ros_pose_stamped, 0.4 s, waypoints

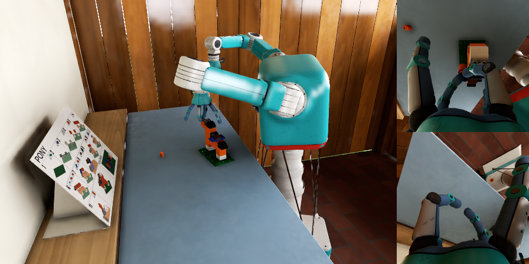R 396 -345 199, 1 0 -100, -29 96 -1, 11, tips 0 -13 111, 96 0 108, 0 12 111, -92 0 112. L 376 92 160, 1 3 -100, -12 -99 -3, 4, tips 0 8 112, 76 0 122, 0 -9 113, -75 0 122. Base. Camera 126 1216 651, 21 -88 -43, -98 -21 -5
right_pose: {position: {x: 0.3963, y: -0.3452, z: 0.1993}, orientation: {x: -0.147, y: 0.989, z: -0.002, w: 0.003}}
right_gripper: {position: 0.0114}
right_thumb: {thumb_x: 0.0000, thumb_y: -0.0125, thumb_z: 0.1111}
right_index: {index_x: 0.0960, index_y: 0.0000, index_z: 0.1084}
right_middle: {middle_x: 0.0000, middle_y: 0.0123, middle_z: 0.1107}
right_ring: {ring_x: -0.0917, ring_y: 0.0000, ring_z: 0.1124}
left_pose: {position: {x: 0.3763, y: 0.0923, z: 0.1598}, orientation: {x: -0.998, y: 0.060, z: -0.002, w: 0.015}}
left_gripper: {position: 0.0037}
left_thumb: {thumb_x: 0.0000, thumb_y: 0.0082, thumb_z: 0.1121}
left_index: {index_x: 0.0759, index_y: 0.0000, index_z: 0.1220}
left_middle: {middle_x: 0.0000, middle_y: -0.0089, middle_z: 0.1125}
left_ring: {ring_x: -0.0754, ring_y: 0.0000, ring_z: 0.1219}
base: {forward: 0.0000, left: 0.0000, turn_left: 0.000}

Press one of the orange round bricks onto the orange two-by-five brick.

right_pose: {position: {x: 0.3961, y: -0.3450, z: 0.1994}, orientation: {x: -0.147, y: 0.989, z: -0.002, w: 0.002}}
right_gripper: {position: 0.0117}
right_index: {index_x: 0.0963, index_y: 0.0000, index_z: 0.1082}
right_middle: {middle_x: 0.0000, middle_y: 0.0125, middle_z: 0.1109}
right_ring: {ring_x: -0.0952, ring_y: 0.0000, ring_z: 0.1091}
left_pose: {position: {x: 0.3764, y: 0.0925, z: 0.1577}, orientation: {x: -0.998, y: 0.062, z: -0.002, w: 0.014}}
left_gripper: {position: 0.0000}
left_thumb: {thumb_x: 0.0000, thumb_y: -0.0018, thumb_z: 0.1040}
left_index: {index_x: 0.0764, index_y: 0.0000, index_z: 0.1212}
left_middle: {middle_x: 0.0000, middle_y: 0.0060, middle_z: 0.1013}
left_ring: {ring_x: -0.0751, ring_y: 0.0000, ring_z: 0.1220}
base: {forward: 0.0001, left: 0.0000, turn_left: 0.001}
